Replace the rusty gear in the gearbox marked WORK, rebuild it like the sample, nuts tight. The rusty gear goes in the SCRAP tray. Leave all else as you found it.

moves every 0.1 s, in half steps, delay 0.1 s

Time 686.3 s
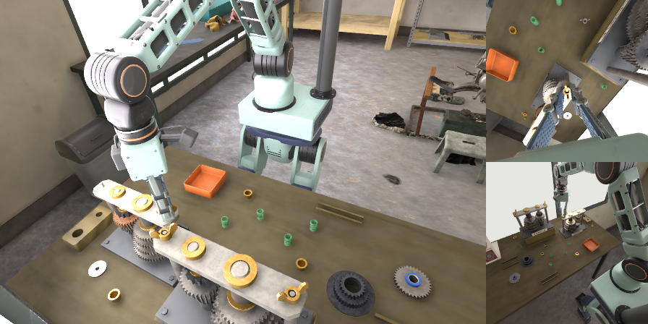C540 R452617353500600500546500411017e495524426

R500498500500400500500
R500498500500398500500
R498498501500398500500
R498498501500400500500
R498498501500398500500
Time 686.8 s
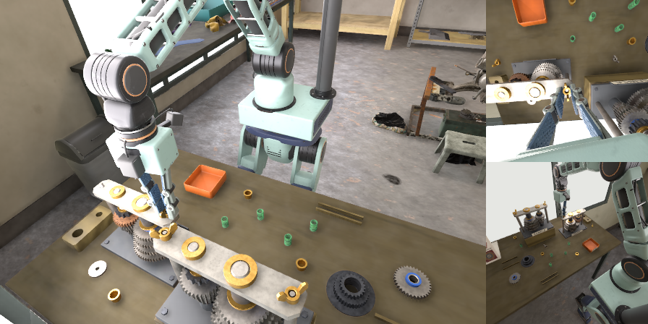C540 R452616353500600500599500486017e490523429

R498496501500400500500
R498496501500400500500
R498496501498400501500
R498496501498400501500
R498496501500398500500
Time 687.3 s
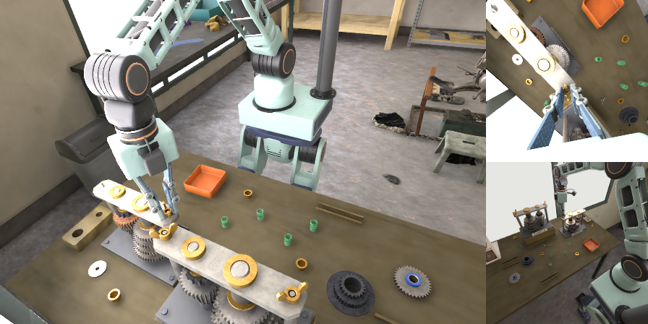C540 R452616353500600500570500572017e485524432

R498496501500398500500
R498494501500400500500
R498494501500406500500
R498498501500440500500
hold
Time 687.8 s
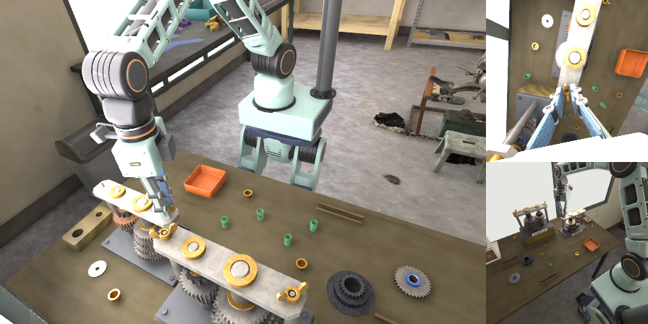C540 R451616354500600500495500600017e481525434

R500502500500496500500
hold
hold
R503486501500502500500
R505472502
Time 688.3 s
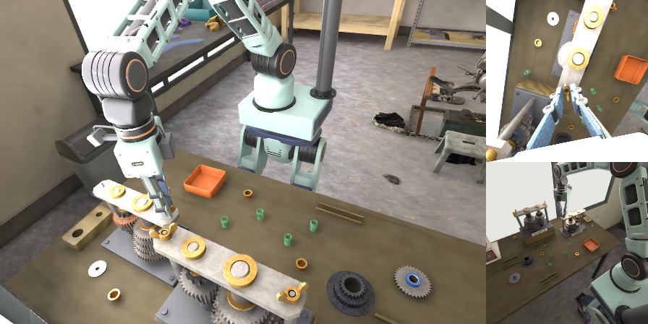C540 R451615354500600500494500600017e481524434

R518466504500506500500
R534474509500512500500
R556502516500518500500
R569532521500524500500
R567562522500524500500
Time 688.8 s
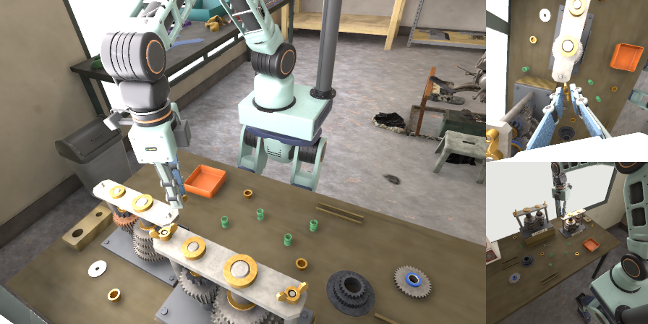C540 R463613357500600500507500600017e487519438

R558582517502520499500
R545598513501516497500
R537604510499514498500
R530604510500512500500
R527600509498510501500e503522462
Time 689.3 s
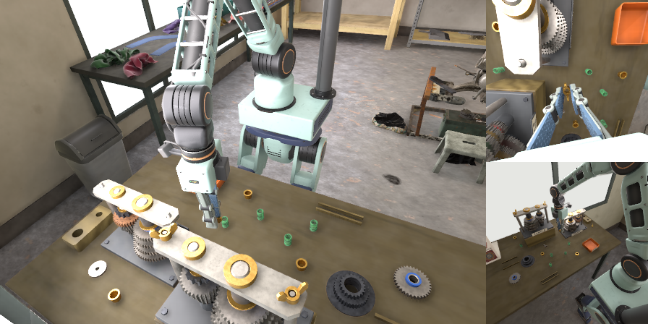C540 R475639360500600500522500597017e489521433

R521596505498506501500
R513588503500504500500
R504566503
R500544500
R500526500
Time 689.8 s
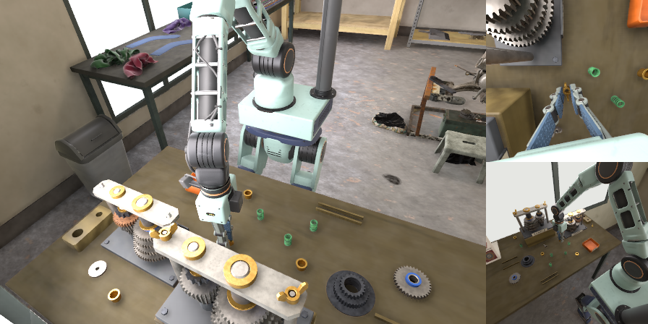C540 R478659361500600500526499597017e487529424

R500520500
hold
R500504500
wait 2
R500502500500500500512
hold
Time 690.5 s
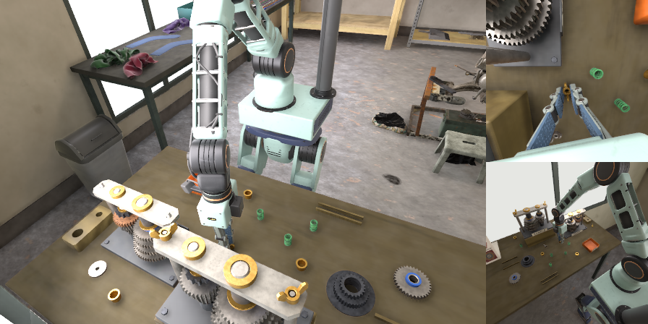C540 R478662361500600500526500597017e487530423

R500500500
hold
hold
hold
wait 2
R500486500
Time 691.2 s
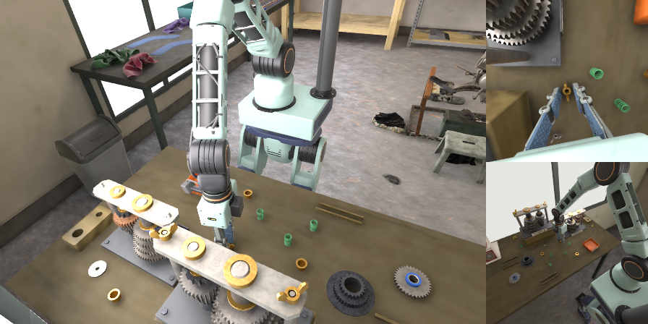C540 R478662361500600500526500597029e487530423

R500466500
R498440501
R494418501500500500534
R483406502500502500500
R475400504500504500500
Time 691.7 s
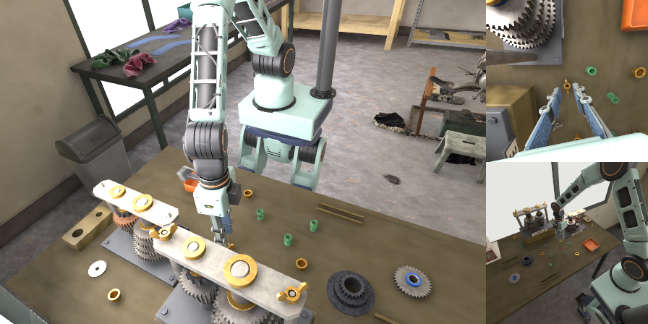C540 R477647361500600500526500597033e489522431

R469398505500504500500
R464398505502504499500
R455404505502508499500
R443416507500510500500
R424438510500512500500
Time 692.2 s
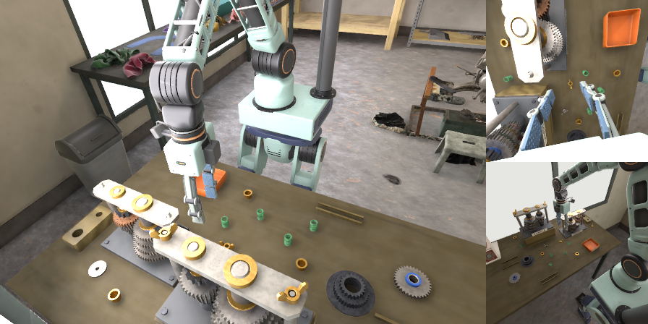C540 R467620363500600500531500595063e491516441

R406460510502512499500
R394480512502514499500
R389490512500516500500
R396494513500516500500
R403494512501514502500
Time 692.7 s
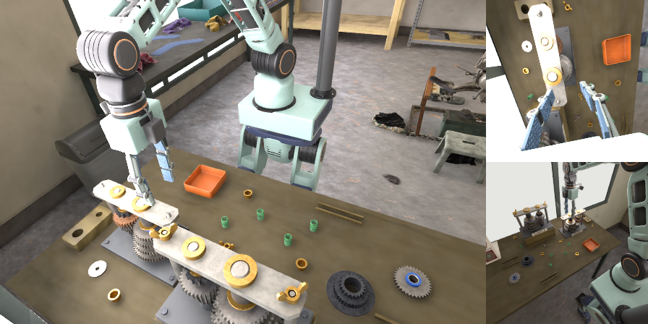C540 R440611366501600500543500590063e481521440

R428496508501510502500
R455498505499508503500
R481500503
hold
R500500500500500500500
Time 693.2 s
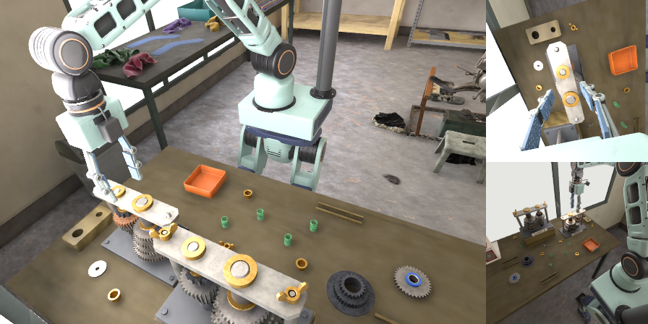C540 R427611368500600500550500587063e476524439

hold
hold
R502510499
R502524499
R500538500
R499542498
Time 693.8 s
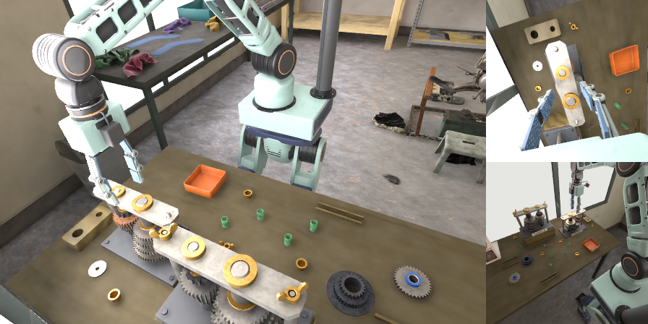C540 R427615368500600500550500587063e475525438

R500534500
R500522500
R500510500
R500504500
hold
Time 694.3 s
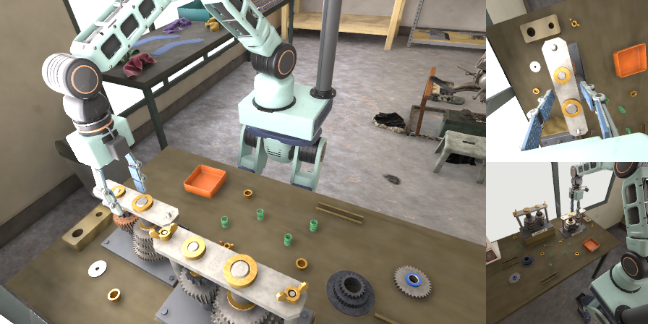C540 R427621368500600500550500587063e474526437

R500500500500500500460
R500500500500500500460
R500500500500500500460
R500500500500500500460
R500500500500500500460
R500500500500500500490
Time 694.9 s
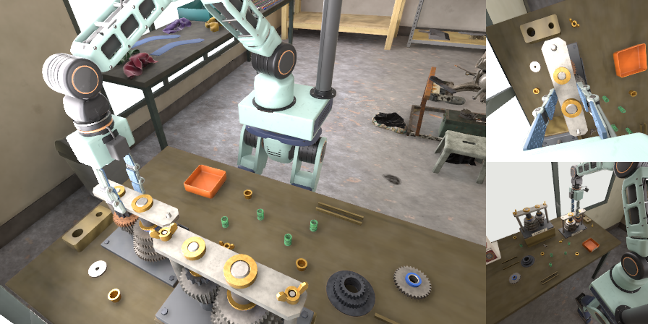C540 R427621368500600500550500587048e474526437

R500500500500500500490
R500500500500500500490
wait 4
R500490500
R500480500
R500472500
R500470500
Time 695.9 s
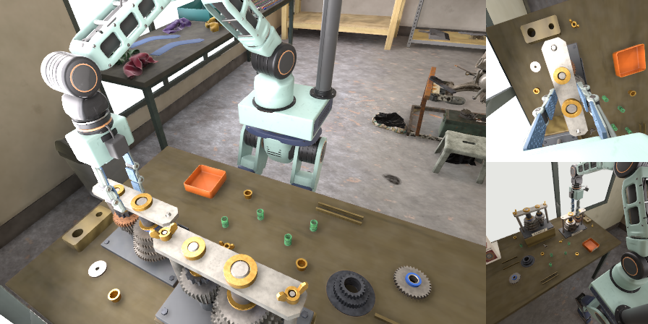C540 R427618368500600500550500587048e475525438

R500468500
R500472500
R500484500
hold
hold
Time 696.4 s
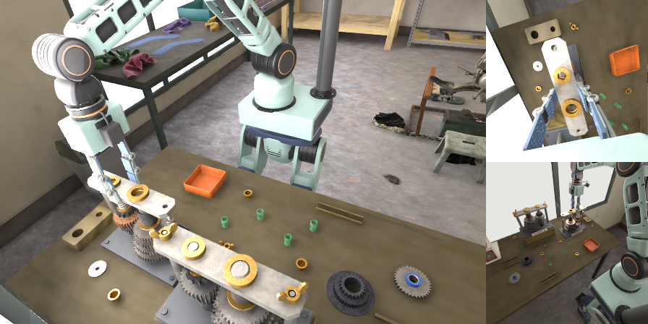C540 R427613368500600500550500587048e476524438

R502498513
R502496530
R503496559
R502496582
R503498597
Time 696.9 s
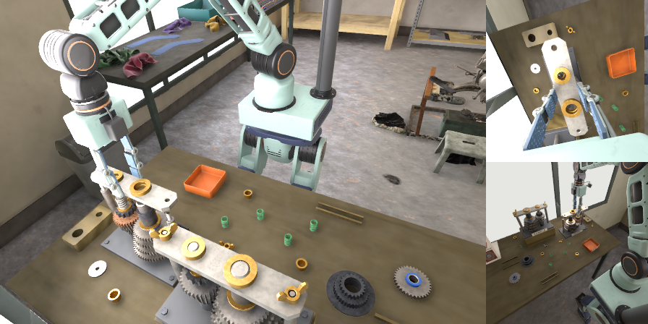C540 R427613377500600500550500587048e479518446

R503498602
R504502599
R504510595
R503528575
R502548553
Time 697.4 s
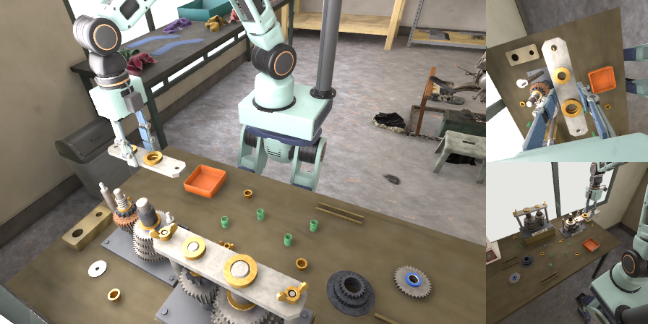C540 R428615403500600499550501587048e487510460

R501566529
R500578513
R501582502
R502584499
R500582500
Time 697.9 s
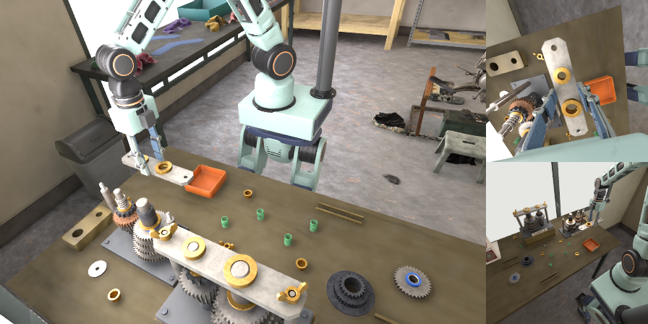C540 R428635408500600500550500587048e479514456

R500582500
R500578500
R500572500
R500554500
R500534500
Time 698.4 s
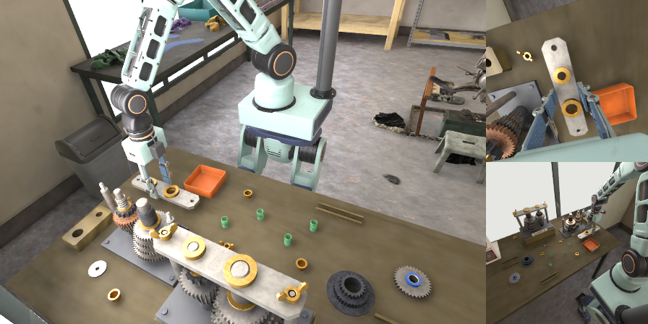C540 R428657408500600500550500587048e470523450

R501522502
R501516502
hold
hold
R500502500500500500511
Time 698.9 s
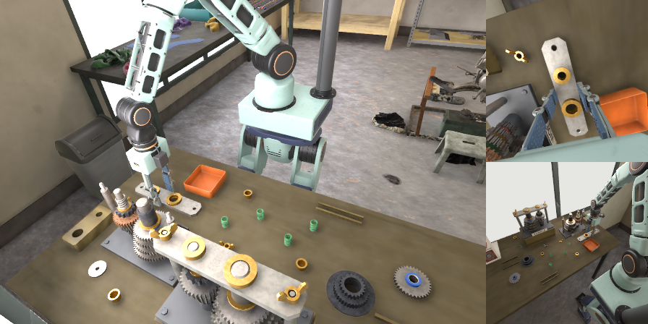C540 R428662408500600500550500587048e468524448

R500500500
hold
hold
hold
hold
hold
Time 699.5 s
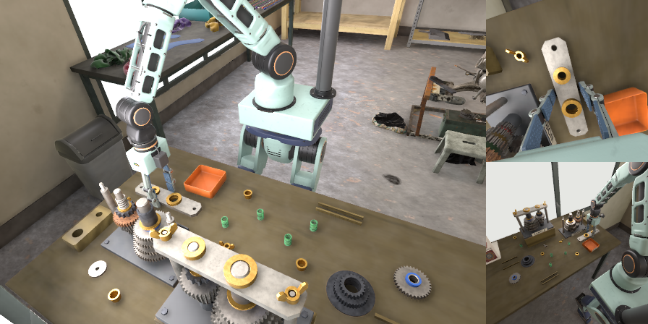C540 R428662408500600500550500587059e468524448

R500486500
R500470500
R501448497
R498430492500500500503
R494418480
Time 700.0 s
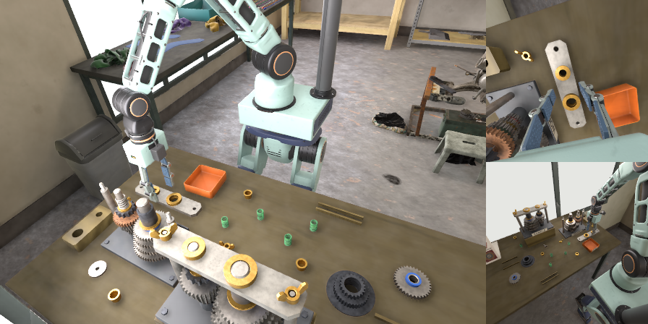C540 R428651408500600500550500587059e473519452

R493414470
R490412458
R487412453
R486414451
R486414446
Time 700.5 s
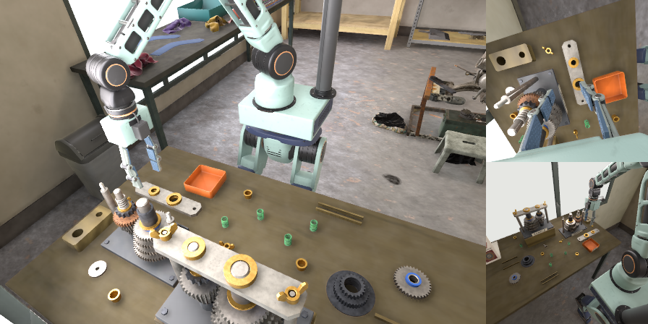C540 R425627397500600500550500587062e479516453

R484426438
R479440428
R477462420
R478480422
R484492438
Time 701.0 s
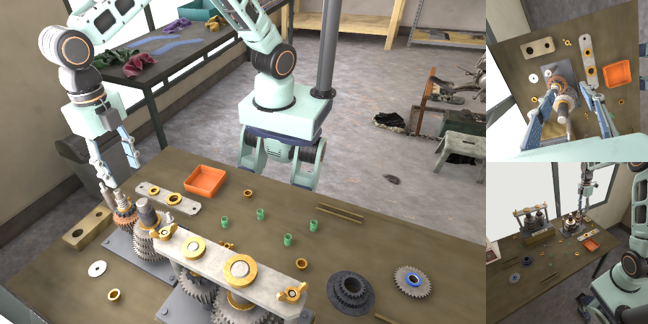C540 R420613378500600500550500587062e474522444

R489498461
R495500482
hold
hold
hold
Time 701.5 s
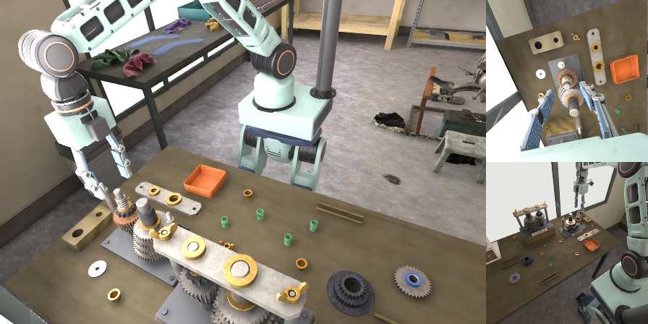C540 R418612373500600500550500587062e472526440

R498512501
R498528501
R500552500
R499566498
R500570500
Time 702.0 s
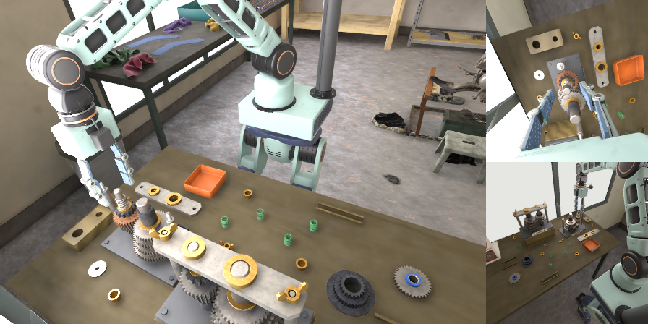C540 R418622373500600500550500587062e471528439

R498562501
R498542501
R500526500
R500512500
hold
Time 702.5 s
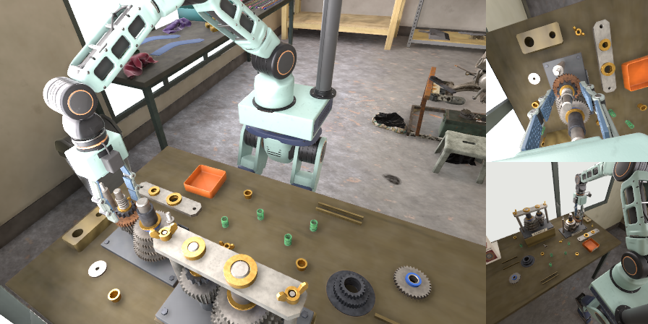C540 R418633373500600500550500587062e469530437

hold
R500500500500500500460
R500500500500500500460
R500500500500500500460
R500500500500500500460
R500500500500500500460
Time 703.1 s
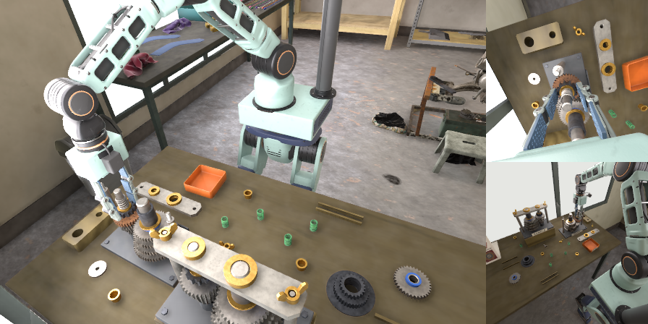C540 R418633373500600500550500587046e469530437

R500500500500500500490
R500500500500500500490
R500500500500500500490
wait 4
R500490500
R500480500
R500466500
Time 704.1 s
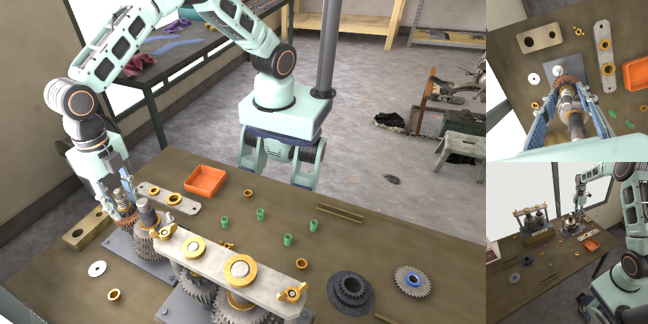C540 R418632373500600500550500587045e469530437

R500456500
R500450500
R500450500
R500450500
R500454500
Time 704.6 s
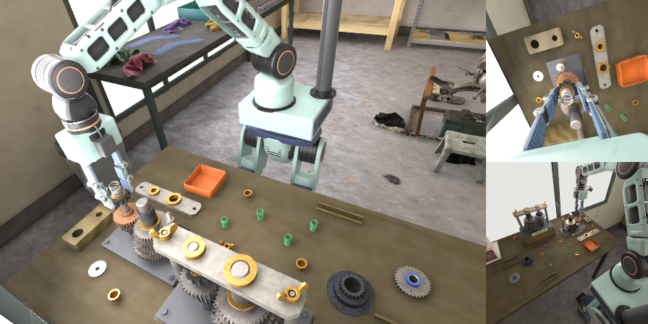C540 R418620373500600500550500587045e471527440

R500464500
R502476499
R502488499
hold
R500500500
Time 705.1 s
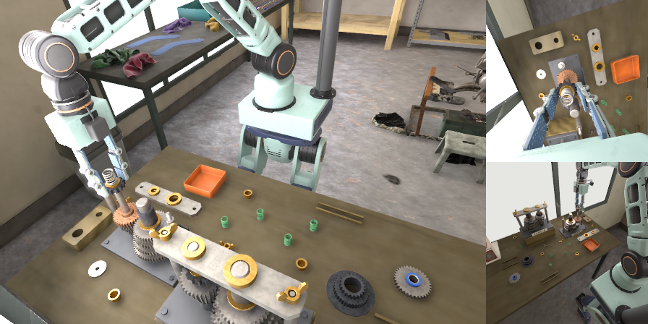C540 R418613373500600500550500587045e472526440

hold
R501500502
R506500504
R516498505
R530498510
R543498514
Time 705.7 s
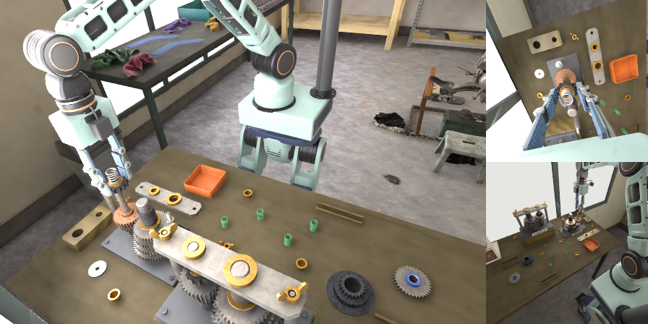C540 R422613374500600500550500587045e475523442

R554500517
R557500518
R549500517
R541500515
R538510512
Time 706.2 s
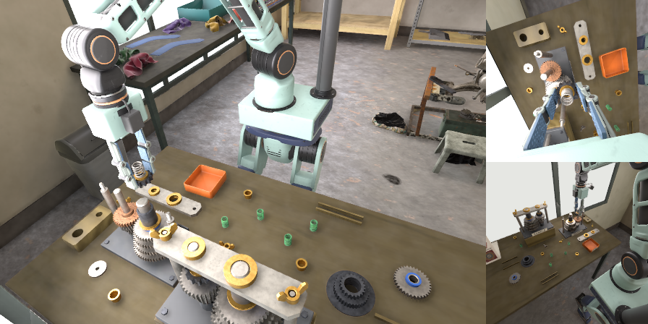C540 R435613378499600500550501587045e483516447

R535520511
R535532511
R539540514
R540542513
R539542514
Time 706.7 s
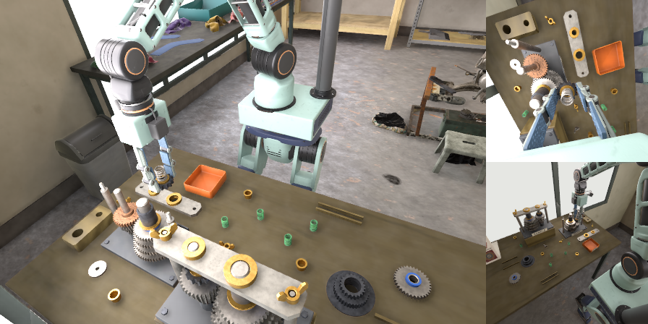C540 R445622382500600500550500587045e487513449

R536544513
R536544513
R538546512
R538546512
R538546512
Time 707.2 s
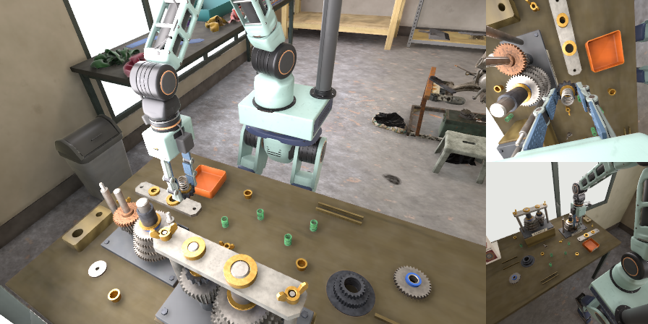C540 R455635385500600500550500587045e489513448

R535546511
R535546511
R531548511
R524550508
R516552505
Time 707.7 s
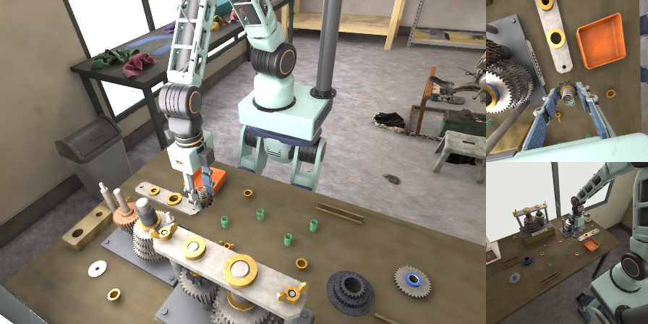C540 R464648388500600500550500587045e488515444

R509552504
R505548502
R503538501
R500528500
R500520500
